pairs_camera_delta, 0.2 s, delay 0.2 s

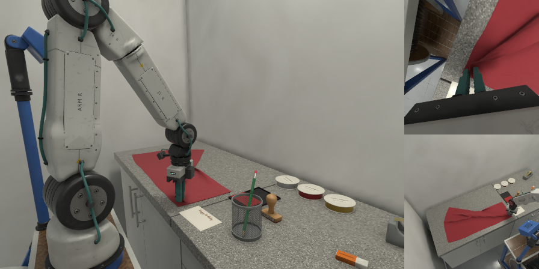R -75 214 840, -3 97 23, 34 -20 92, 10. Camera 402, -3 -98 -20

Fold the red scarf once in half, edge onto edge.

position x=+0 y=-4 z=+0 rotation rx=-0.1 ry=-0.1 rz=-0.1 grip=+29
